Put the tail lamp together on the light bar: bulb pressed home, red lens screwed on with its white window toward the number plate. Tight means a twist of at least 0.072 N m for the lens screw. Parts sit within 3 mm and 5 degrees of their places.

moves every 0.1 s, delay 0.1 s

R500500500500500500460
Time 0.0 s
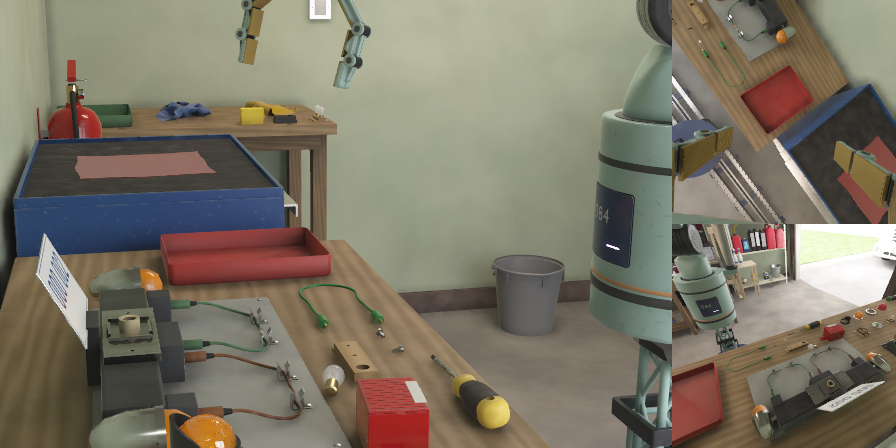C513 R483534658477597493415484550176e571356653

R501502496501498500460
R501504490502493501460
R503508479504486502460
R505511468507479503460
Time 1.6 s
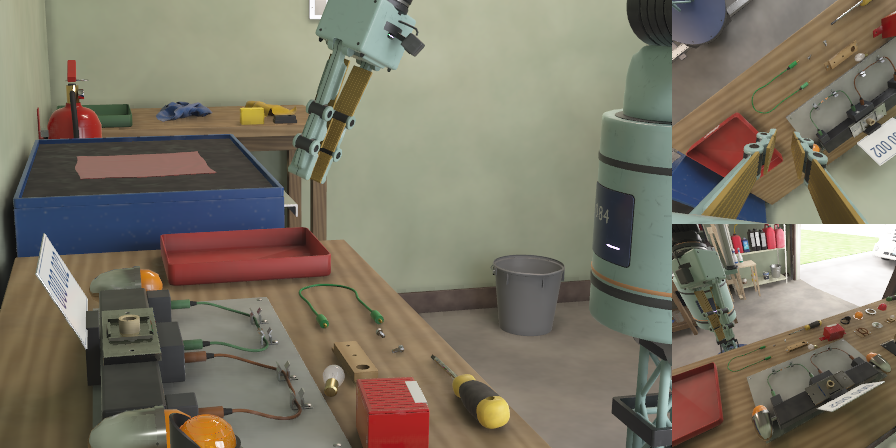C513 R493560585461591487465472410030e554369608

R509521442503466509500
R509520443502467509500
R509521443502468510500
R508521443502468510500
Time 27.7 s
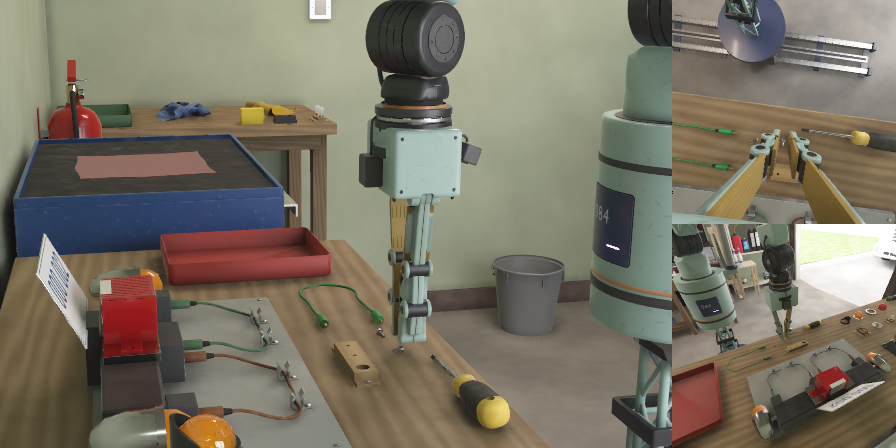C513 R524598535500600500522500403017e547400557

R501512500
R500507500
hold
R500503500
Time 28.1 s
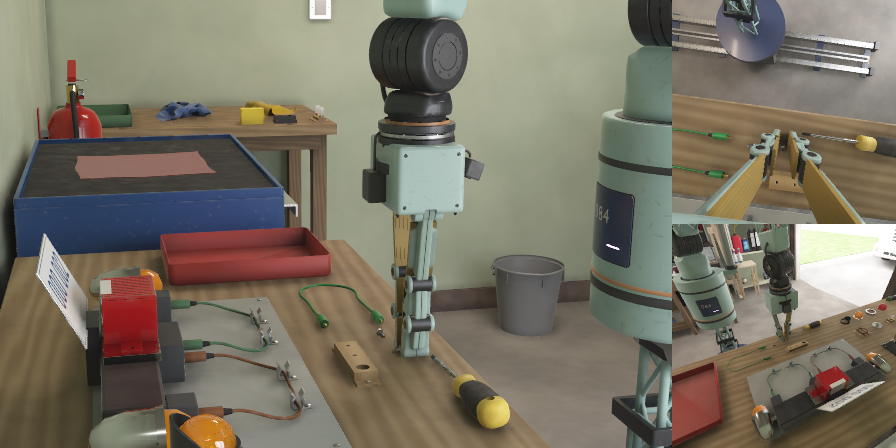C513 R524601535500600500522500403017e546402555

R500503500500500500492
R500503500500500500492
R500503500500500500492
hold
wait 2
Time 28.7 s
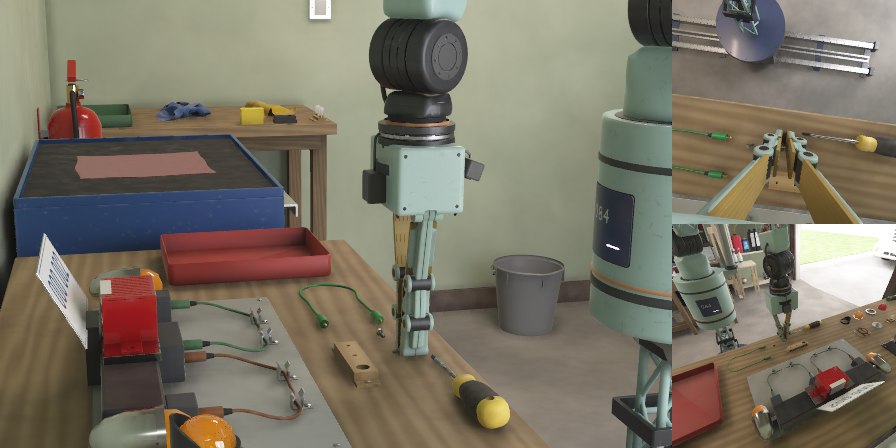C513 R524602534500600500522500403008e546403555

hold
hold
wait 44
R500499501
R499496501500501500500
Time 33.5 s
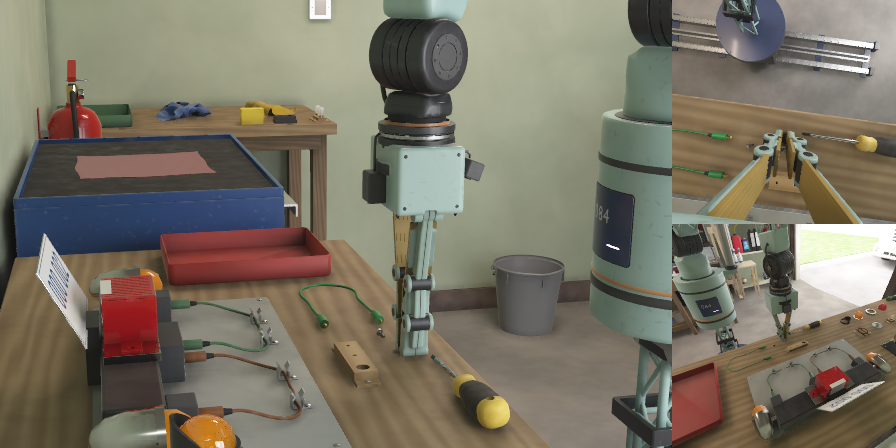C513 R524602535500600500522500403008e546403555

R495491501500503499500
R490487500500507498500
R482486501499513496500
R475486502498519494500
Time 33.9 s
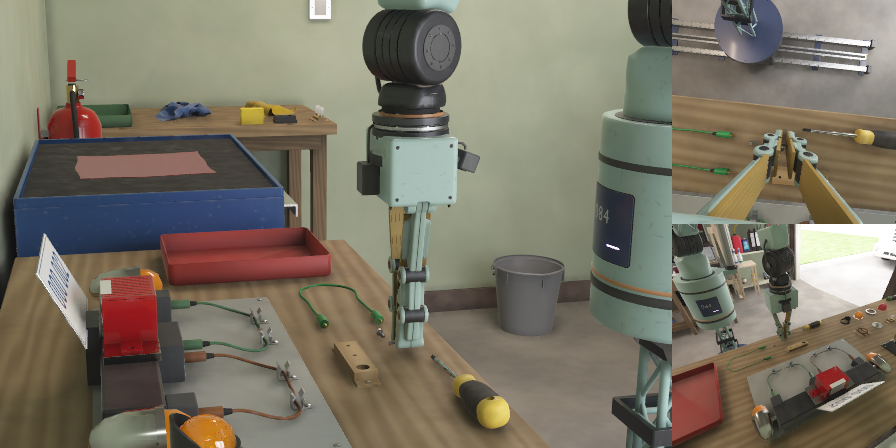C513 R521598535502600500515500401008e545400560

R467489503496524491500
R463491503493528489500
R461492503491530488500
R460492503489530487500
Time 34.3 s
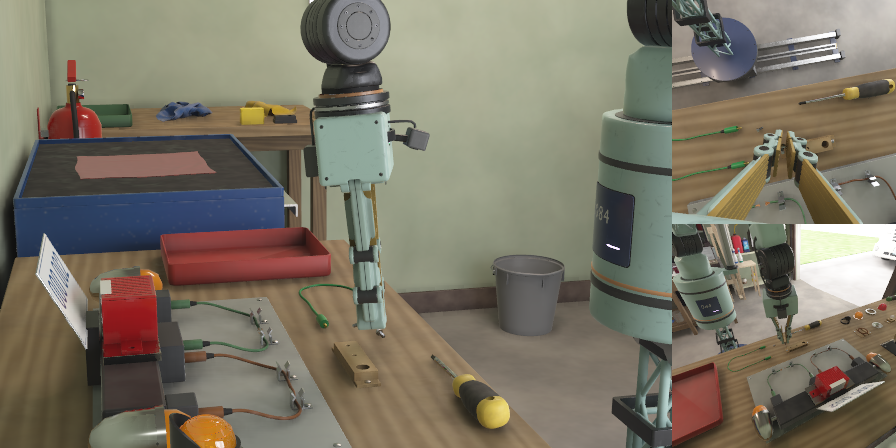C513 R507593536514599491478494403008e533401573

R460492503487529486500
R460492503485529486500
R460491503483529487500
R460491503481529487500
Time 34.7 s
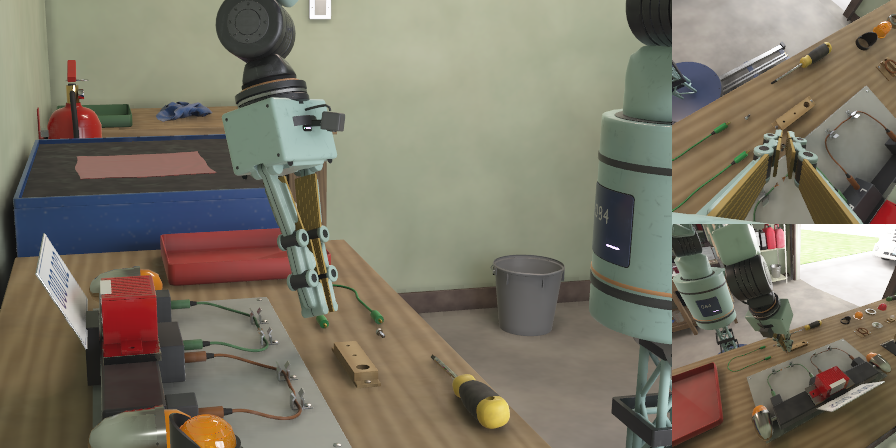C513 R491589537524591466438488423008e518408591

R459492503480528488500
R459492503479528489500
R460491503478527490500
R459491504478527491500
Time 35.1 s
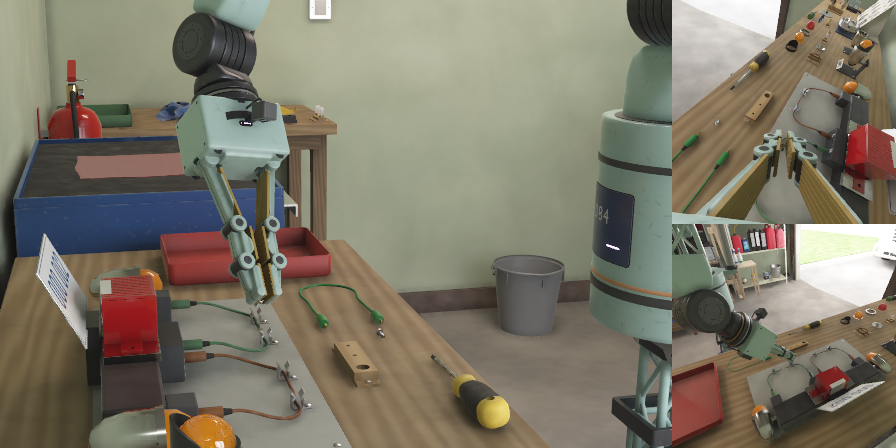C513 R474585538518574436411485458008e505417608

R460492504478527492500
R460492503478526494500
R461493501479525496500
R464495499481524497500
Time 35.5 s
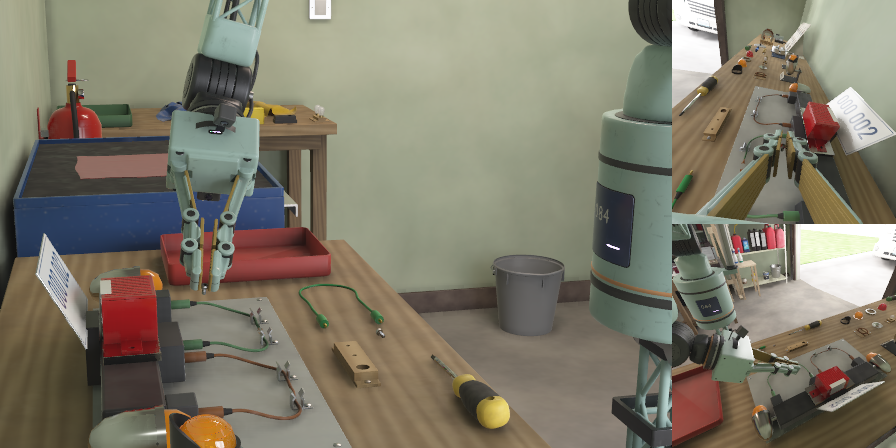C513 R456581540497551414401489497008e496428620

R470498494483523498500
R475502488486520499500
R482506483489517501500
R488508482491513502500
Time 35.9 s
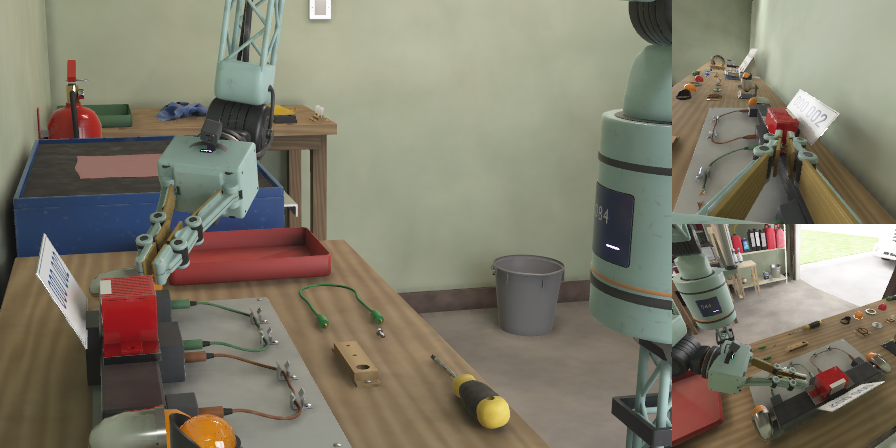C513 R444580537473533410404495527008e492438616

R494508485493510501500
R497506489496506501500
R501503494498503501500
R501501497
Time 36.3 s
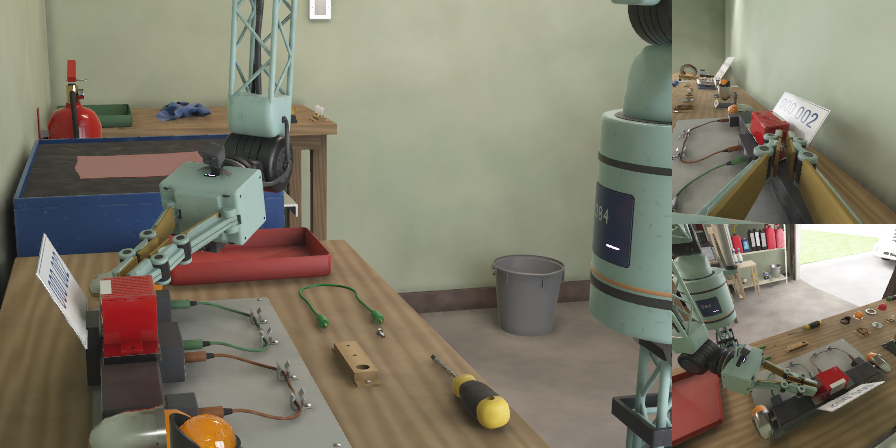C513 R440583531462525411408496539008e490445610

hold
hold
hold
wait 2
R500501500
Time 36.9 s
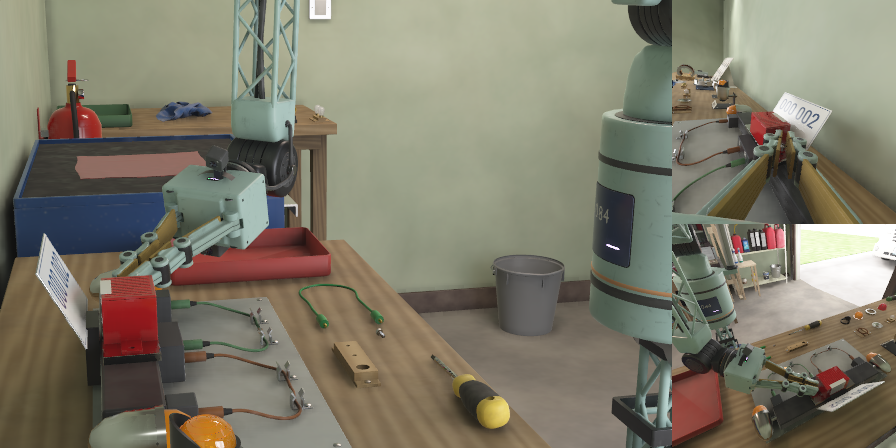C513 R441583531461524411408496539008e490445610

R500502500500501500500
R499504500
R500505500
R500505500
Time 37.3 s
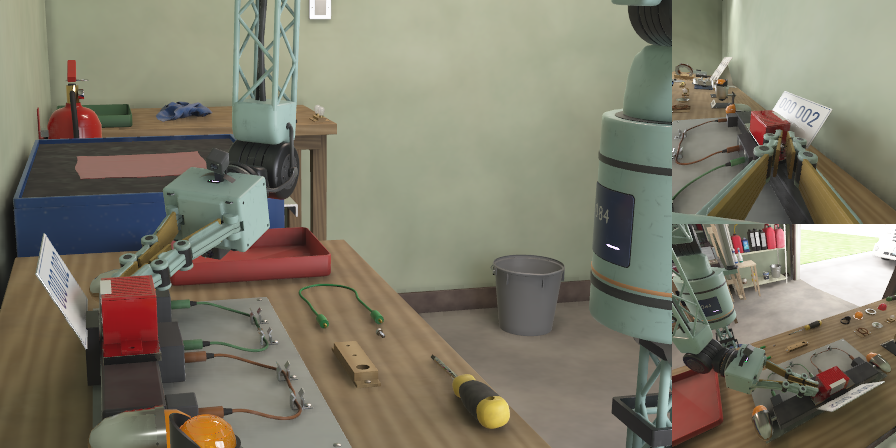C513 R441584531460524412408496540008e490446609

R500504500
R500504500
R500504500
R500503500
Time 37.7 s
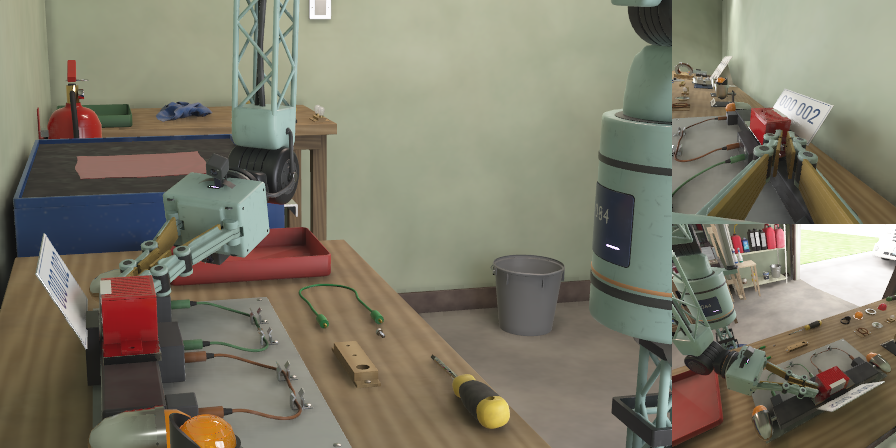C513 R441586531460524412408496540008e489448609

R500502500
hold
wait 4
R500501500500500500504
hold
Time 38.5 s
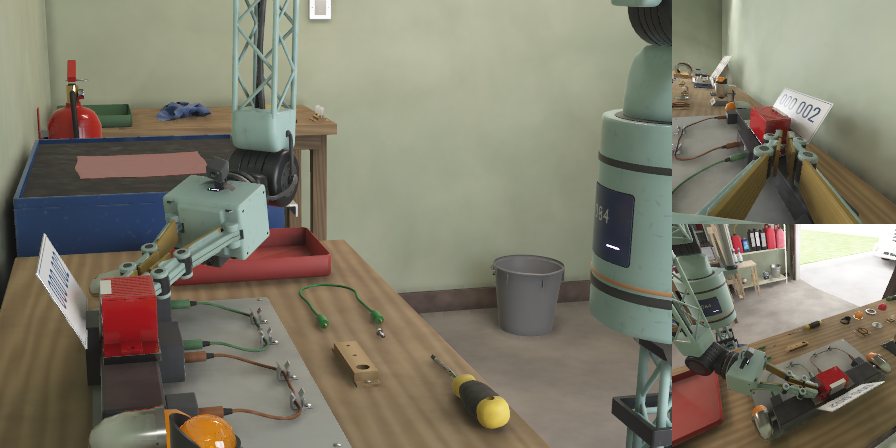C513 R440586531460524412409496540008e489449609

hold
hold
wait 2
R501498501
R502495502
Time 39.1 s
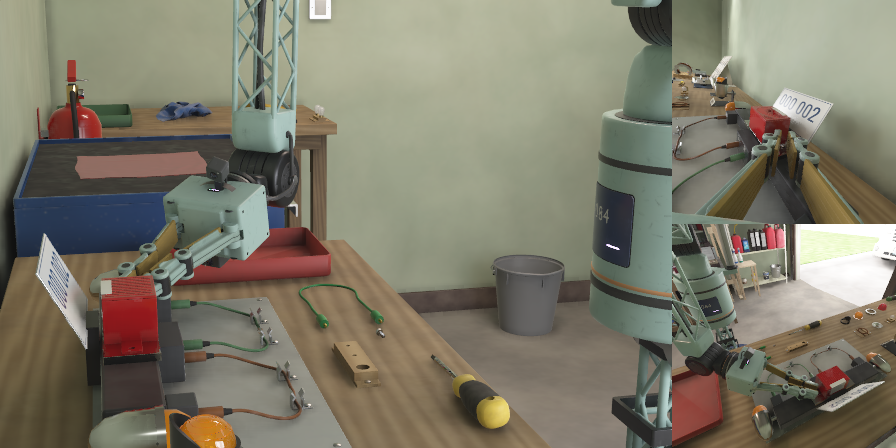C513 R440586531460524412409496540012e489449609

R504491507
R505487512501499500500
R508485516502497502500
R513486516504494504500
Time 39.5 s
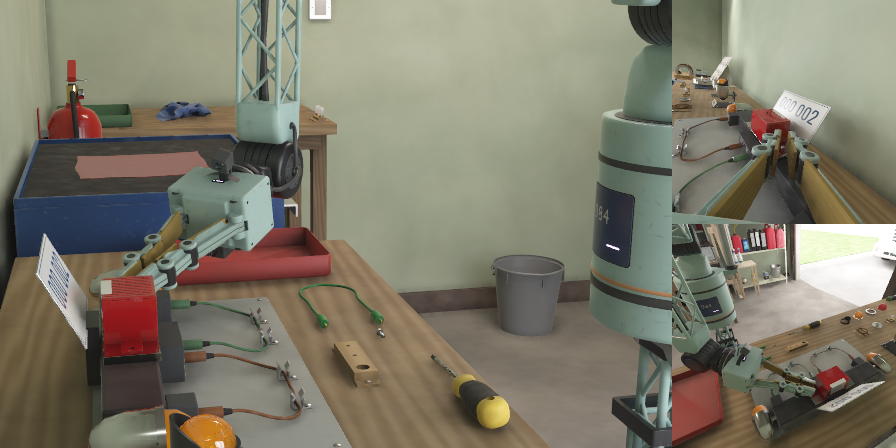C513 R442582535460525412408495540013e490443613

R517491514507489507500
R519496512509485510503
R521501508512481513500
R522504505513478516500
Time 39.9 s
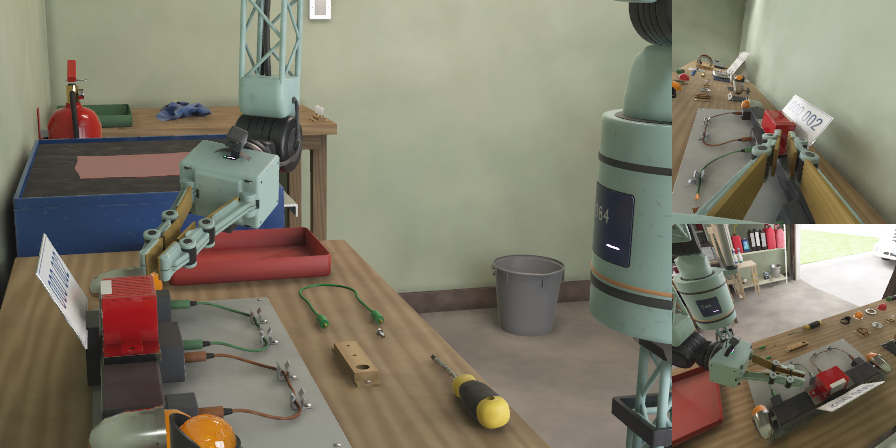C513 R450579540471530409405480524016e492435620

R522505503514476518500
R522506503514475519500
R522506502514474519500
R521505502514473520500
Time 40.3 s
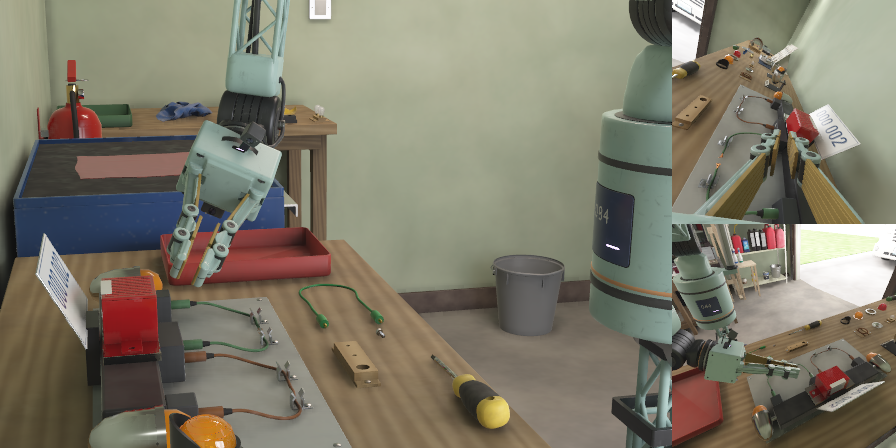C513 R459581542491543410412454487016e495429621

R522505503514472520500
R522505503514472521500
R521506503513471521500
R523506503513470521500
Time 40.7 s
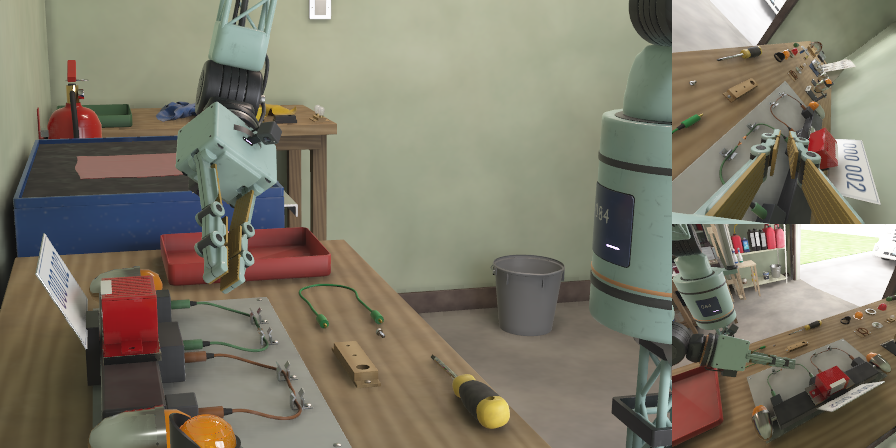C513 R468583543509559420443437447016e501421617

R522506503513469520500
R522505503512469520500
R521505503511468520500
R522505503511466520500
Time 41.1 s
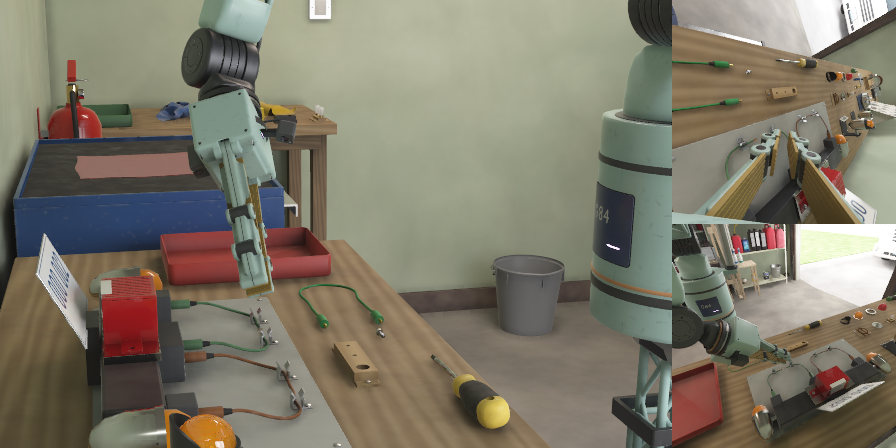C513 R478586544520575437492437422016e508413608

R522505502511465519500
R522505502510465518500
R521505503509465517500
R522505503509464517500
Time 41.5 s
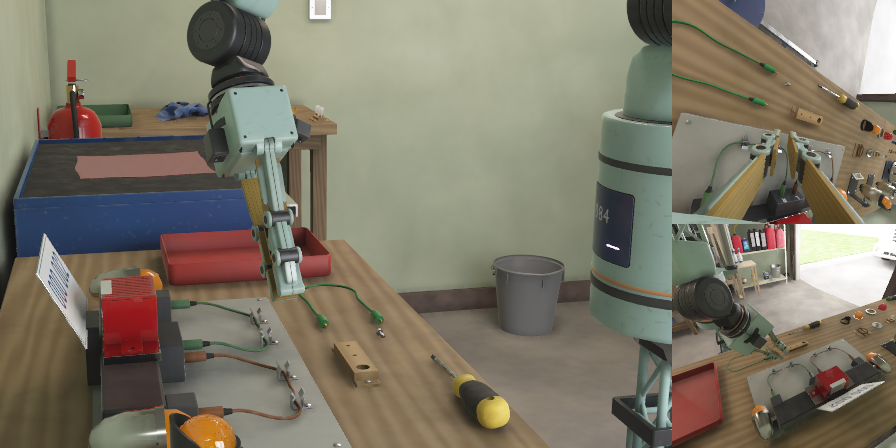C513 R487588546523588459547453425016e517406597

R522506503508463516500
R522505502508463515500
R522505503507462513500
R522505502507462512500
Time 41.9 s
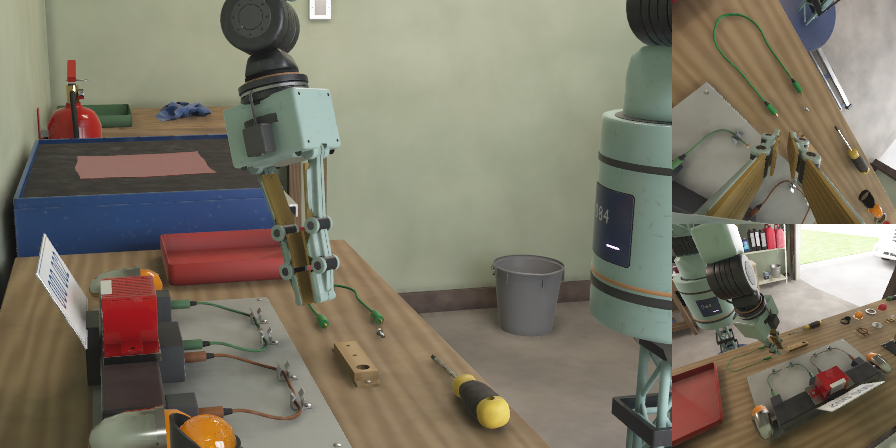C513 R496590547518596479587474459016e526401586

R522506503506462511500
R522505502505462511500
R522505503505462510500
R522505503504463508500
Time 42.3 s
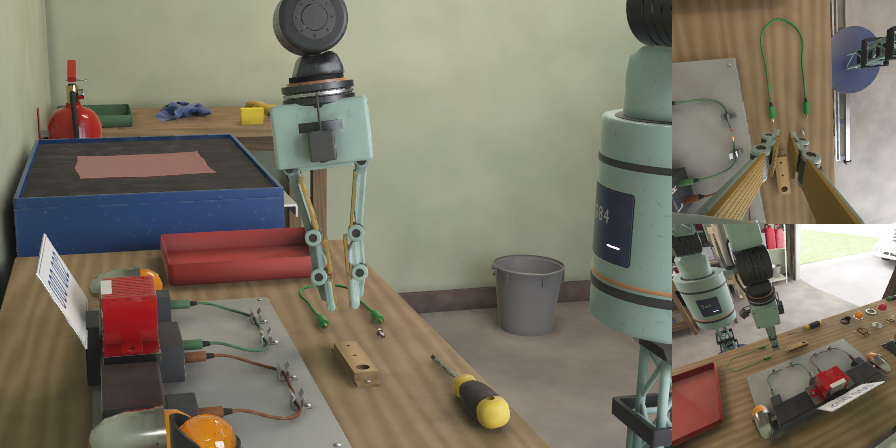C513 R505592549509599493599492511016e534398576

R520505502503466506500
R517504502502471505500
R512503501502479503500
R509501501501486502500
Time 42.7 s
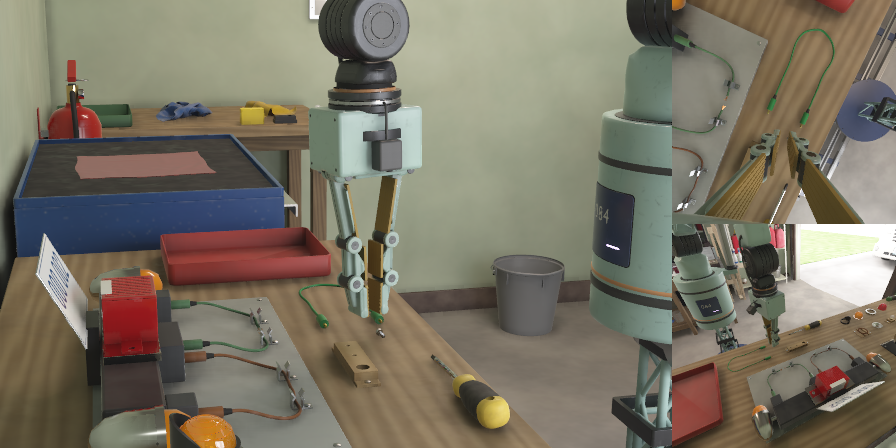C513 R513594550501600499583499555016e540396570

hold
R502500501501498500500
hold
R500501500
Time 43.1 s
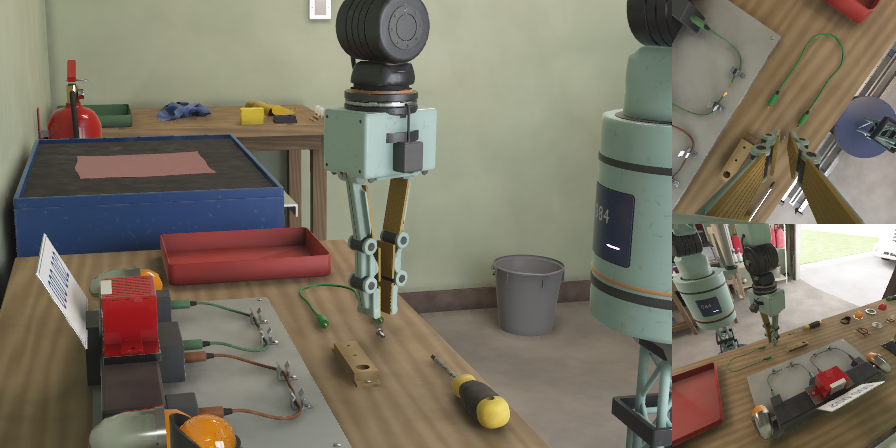C513 R514594550500600500578500563016e541396569

hold
hold
hold
R499503501500502500500
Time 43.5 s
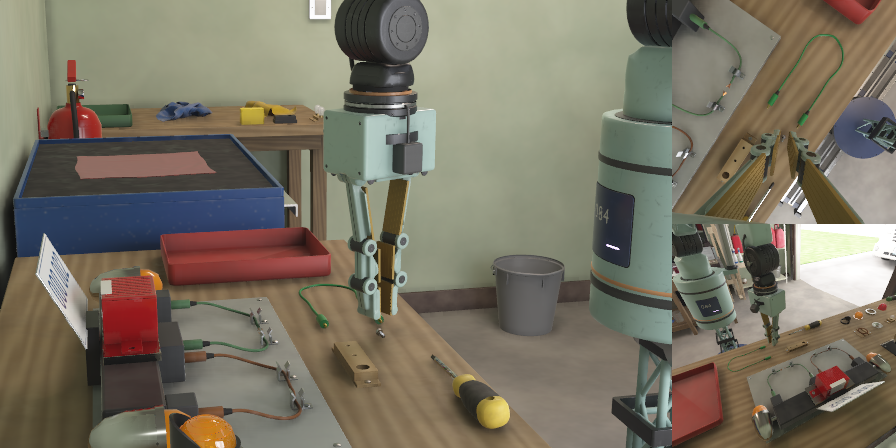C513 R514594550500600501578499563016e541396569

R498506503499503500500
R497511504499503500500
R498513505500503500500
R498514503
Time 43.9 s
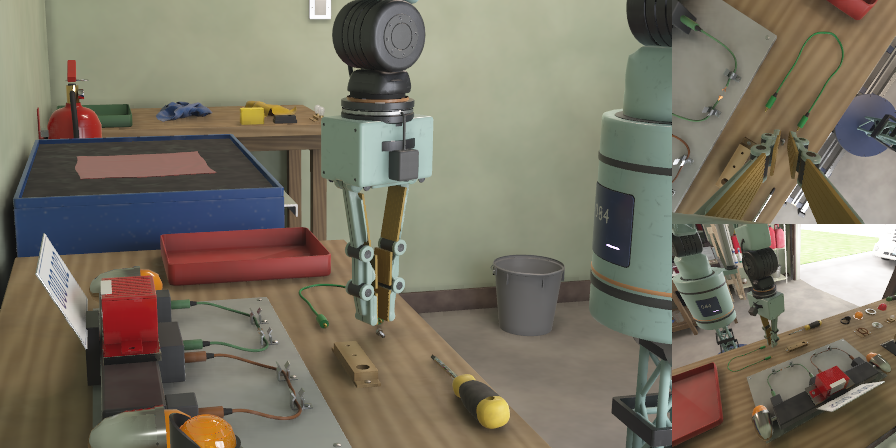C513 R513598551500600500581500559016e537400569

R499512501
R500507501
R500503500
R500502500499500500497
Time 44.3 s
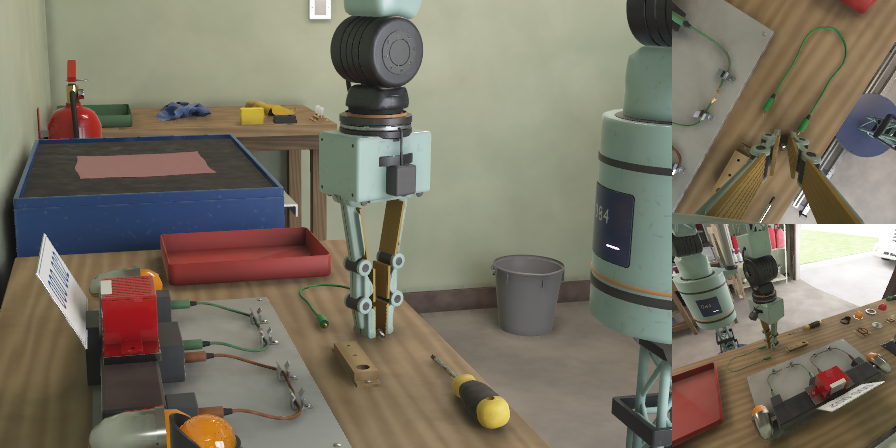C513 R513601552500600500581500559016e536402568

R500502500500500500508
hold
R501502500500500500494
R501502500500500500494
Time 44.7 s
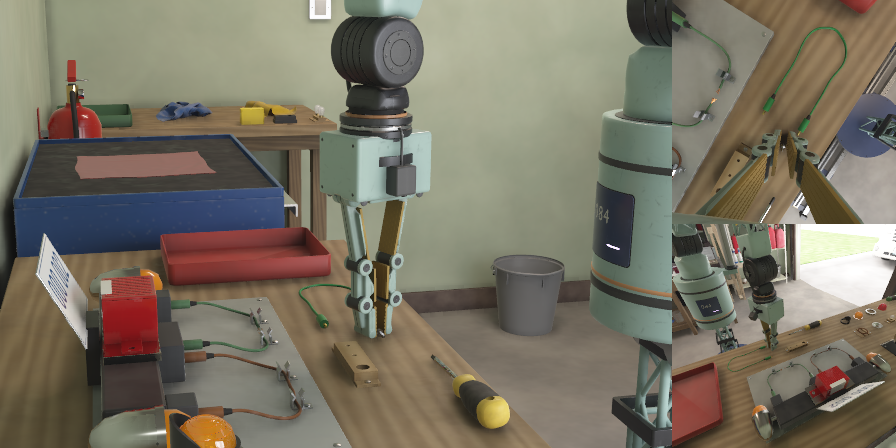C513 R513601552500600500581500559013e535402568

R501502500500500500493
hold
hold
hold
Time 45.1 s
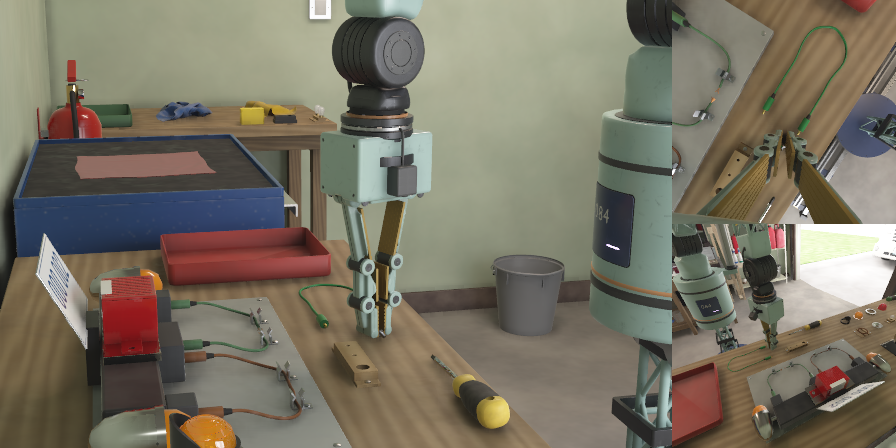C513 R513602551500600500581500559008e535402568

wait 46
R500499500
R499495499
R495490495501498500500
R490486488502496500500
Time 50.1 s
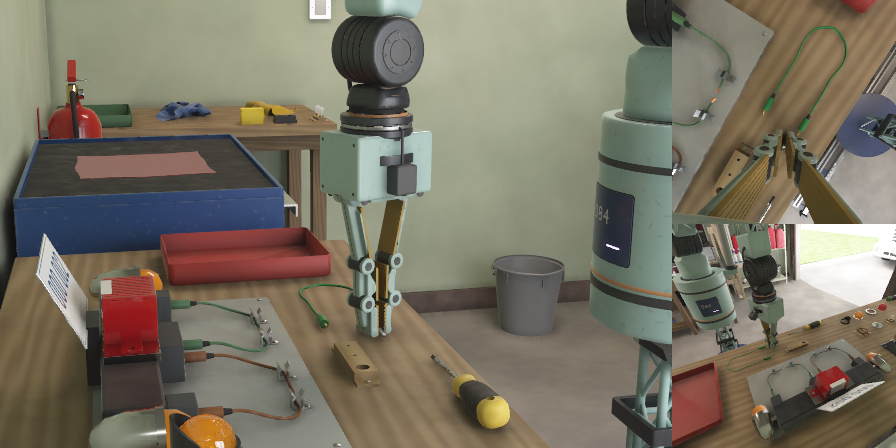C513 R513600551500600500581500559008e537401568

R482484478504494500500
R474484468507491501500
R466486459512487503500
R461488453515486506500
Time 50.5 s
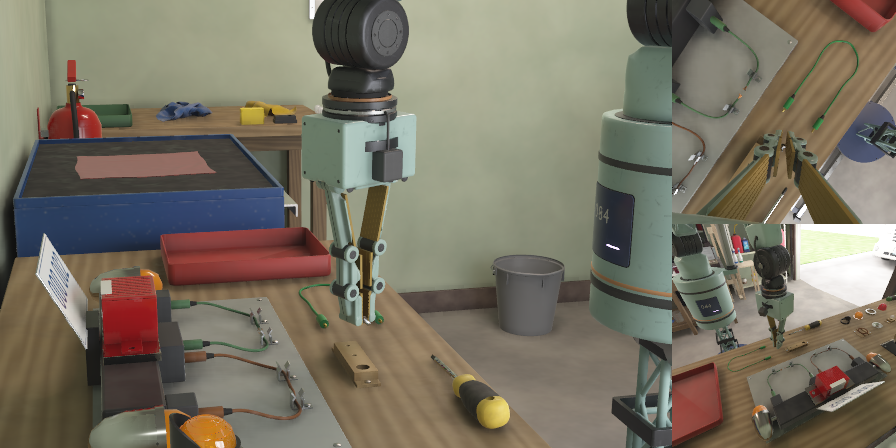C513 R504594541500600507574495567008e541401562

R458488451518486509500
R458488451519486513500
R458489450520487517500
R458488450520489521500
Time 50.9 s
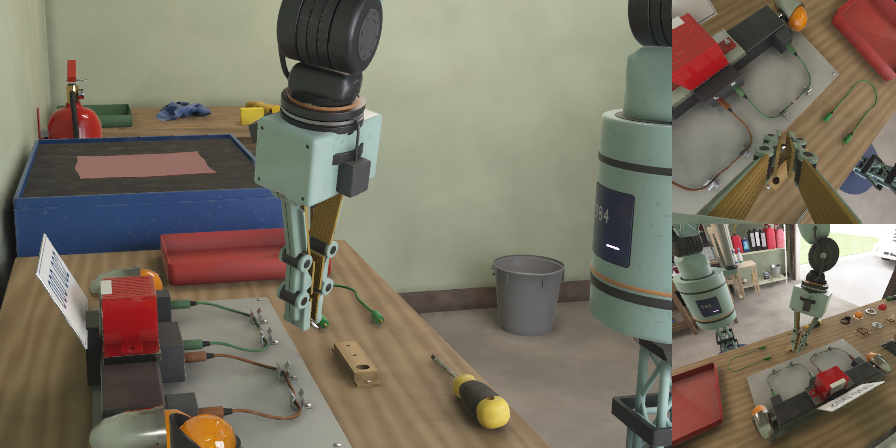C513 R487588521486594531560483578008e547415542

R458488449520490525500
R458488450519491528500
R460490454518492530500
R461492460516493531500
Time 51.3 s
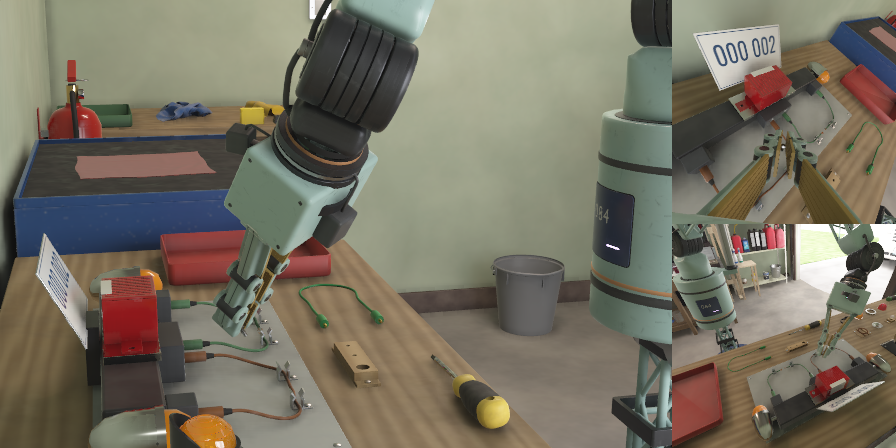C513 R469583500456574551556479580008e554437520

R465496472514494530500
R468499484513495528500
R473503497511496523500
R479506506509497518500
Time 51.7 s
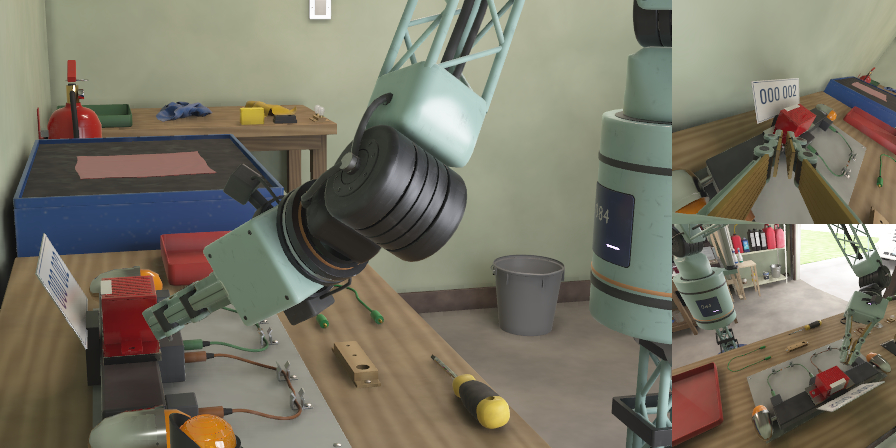C513 R455581490432542560560484578008e555463509

R485506510506498513500
R490506508504499509500
R495504505503499505500
hold
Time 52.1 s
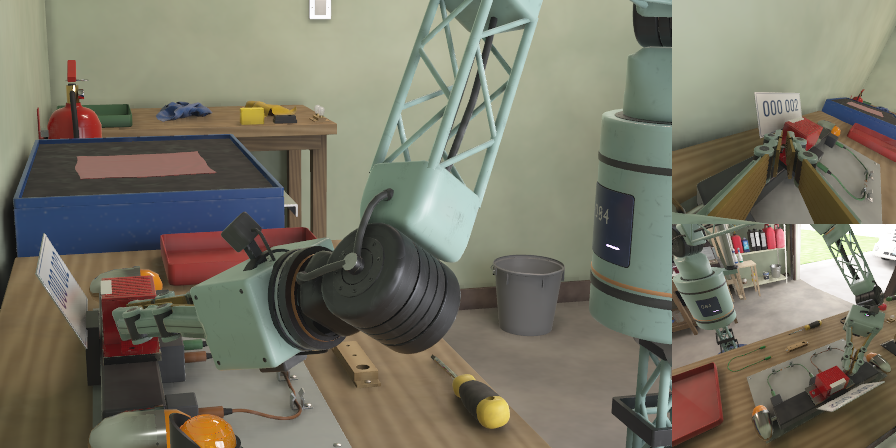C513 R449583493427527562562487578008e553473508

R500501501501499501500
hold
hold
hold
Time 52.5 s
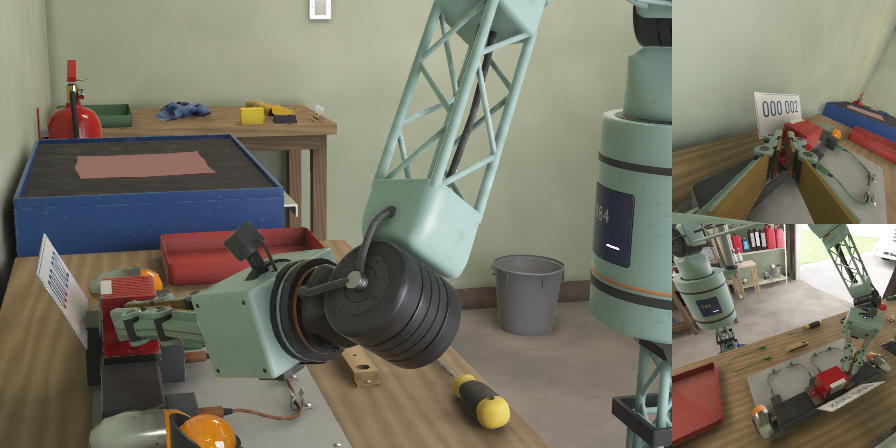C513 R449583494426525562561487578008e553473507

hold
R500501500499500501500
R500502501498501501500
R501504501498501502500
R501504501498501502500
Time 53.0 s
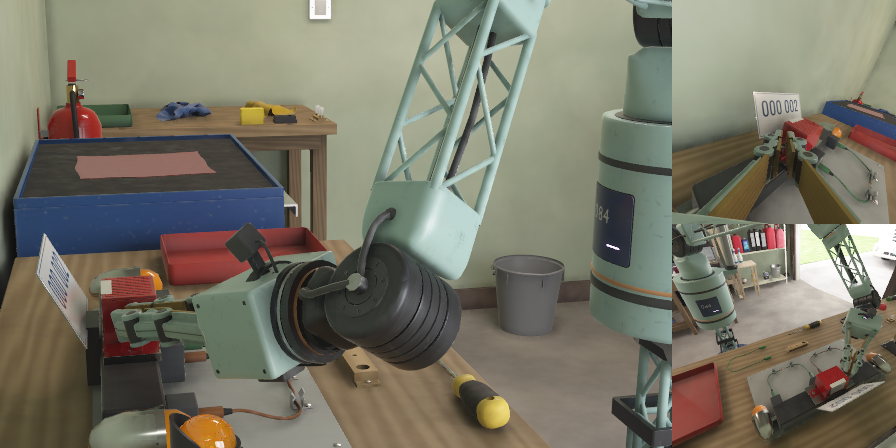C513 R449584494426525562562490578008e553474507

R501504500
R500503500
R500504500
R500504500
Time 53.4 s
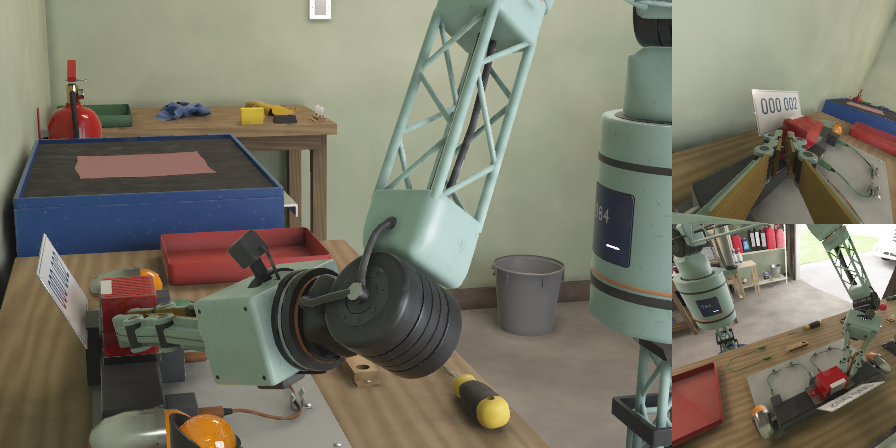C513 R449585494426525562562491578008e553475507

R500503500499500500500
R500504500
hold
hold
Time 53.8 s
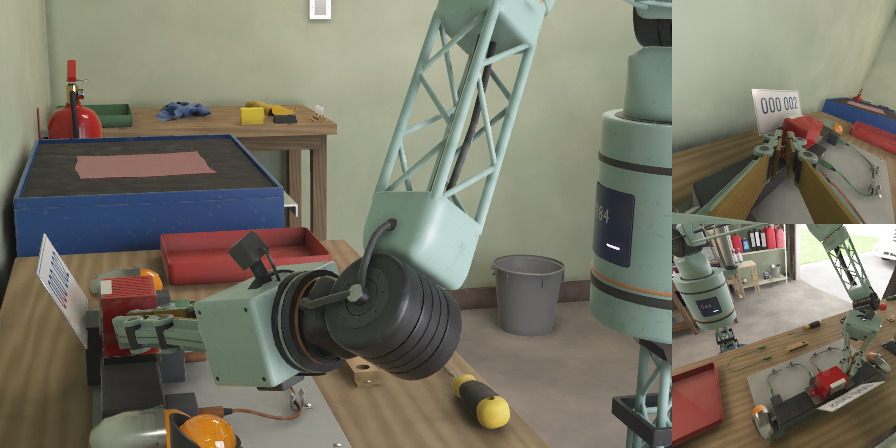C513 R449585494426525562562492578008e553475507

hold
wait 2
R500503501
R500502501
R500500501499500500500
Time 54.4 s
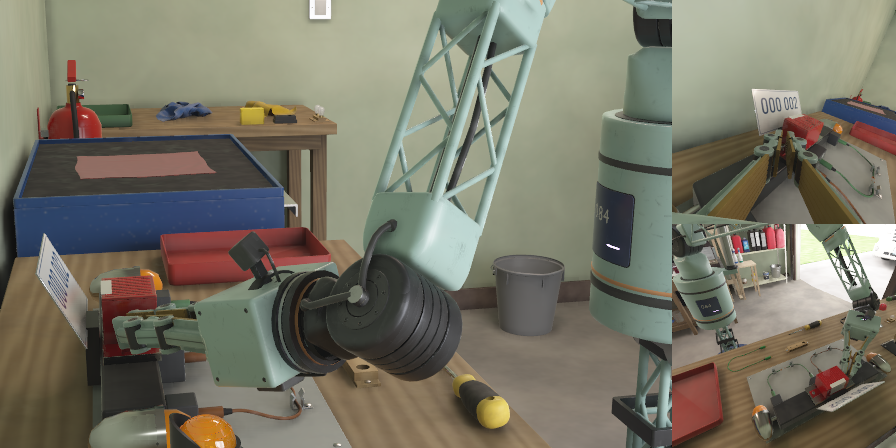C513 R449585494426525562562492578008e553475507

R500499501498501501500
R500499500497502502500
R500499500496502503500
R500500500497501503500
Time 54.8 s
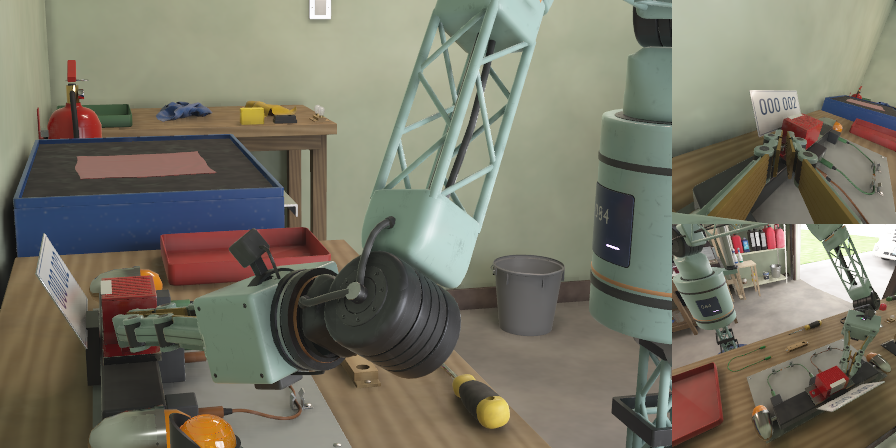C513 R449585494426525562564497577008e553475507

R500499500498500502500
hold
hold
hold
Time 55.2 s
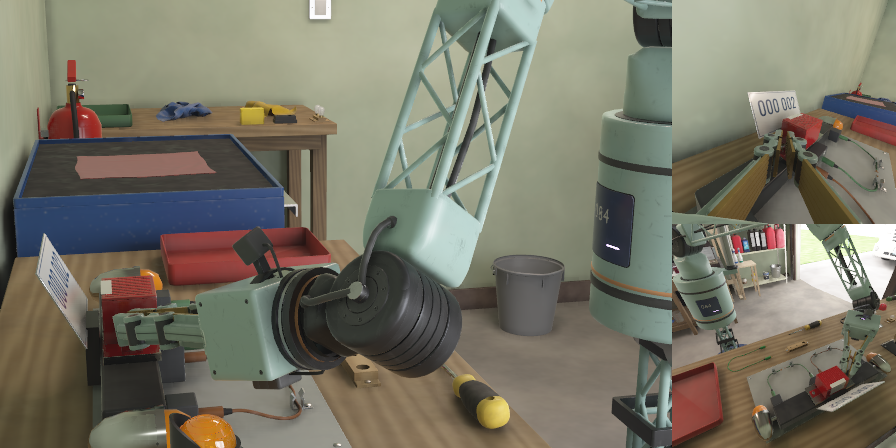C513 R449585494426525562564499577008e553474507

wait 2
R500501500
hold
R500502500
R500503500
R500503500
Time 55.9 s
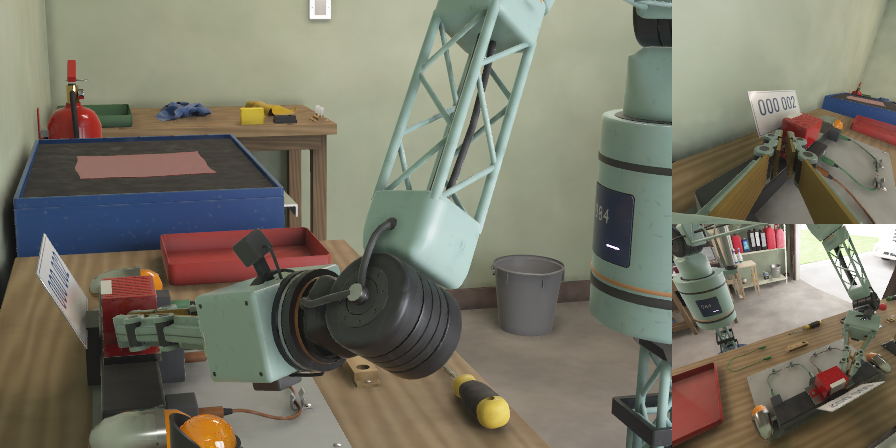C513 R449585494426525562564499577008e553475507

R500504500
hold
hold
hold
hold
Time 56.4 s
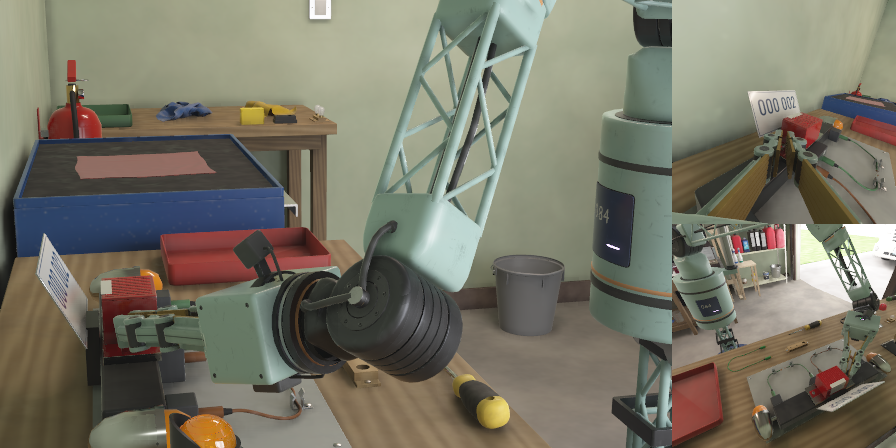C513 R449585494426524562564499577008e553476507

hold
R500503501
R500502501
R500501501
R500500500
hold
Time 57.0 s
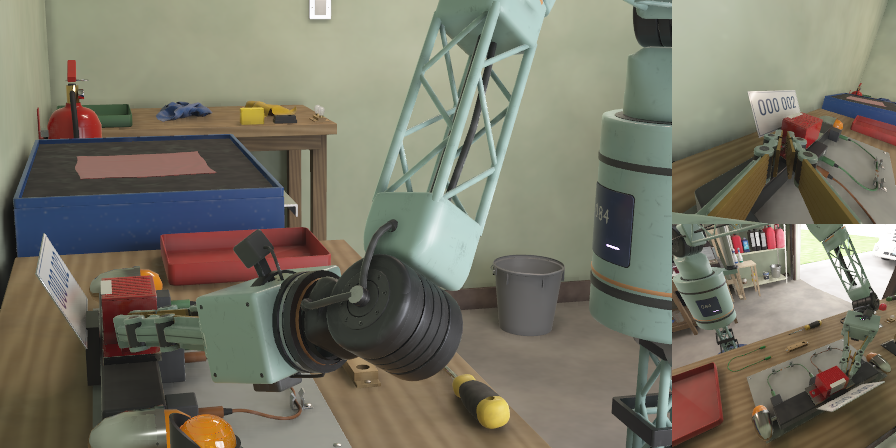C513 R449585494426525562564499577008e553475507

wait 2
R499501500
hold
R500502500
R500503500
